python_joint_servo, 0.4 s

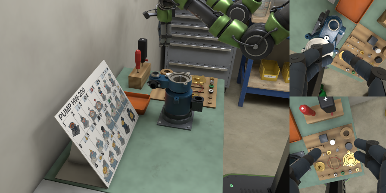R joints 26 23 101 45 -111 102, 582 -381 335, 17 -5 -98, -34 -94 -1, 54, tips 0 -37 146, 12 35 147, -12 35 147. L joints -23 29 91 30 -91 138, 592 -61 331, 0 0 -100, 27 -96 0, 13, tips 0 16 146, 12 -15 147, -12 -15 147. Torso joints 795. Base. Camera 590 1042 740, 5 -85 -52, -100 -7 2
right.servo_j([0.454, 0.398, 1.764, 0.787, -1.941, 1.781])
right.gripper.move(0.054)
right.move_thumb(0.000, -0.037, 0.146)
right.move_index(0.012, 0.035, 0.147)
right.move_middle(-0.012, 0.035, 0.147)
left.servo_j([-0.407, 0.509, 1.581, 0.523, -1.592, 2.400])
left.gripper.move(0.013)
left.move_thumb(0.000, 0.016, 0.146)
left.move_index(0.012, -0.015, 0.147)
left.move_middle(-0.012, -0.015, 0.147)
torso.move(0.795)
base.move(0.000, 0.000, 0.000)

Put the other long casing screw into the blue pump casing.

right.servo_j([0.454, 0.389, 1.752, 0.782, -1.927, 1.767])
right.gripper.move(0.055)
left.servo_j([-0.407, 0.502, 1.569, 0.523, -1.576, 2.391])
left.gripper.move(0.014)
left.move_middle(-0.012, -0.015, 0.146)
torso.move(0.756)
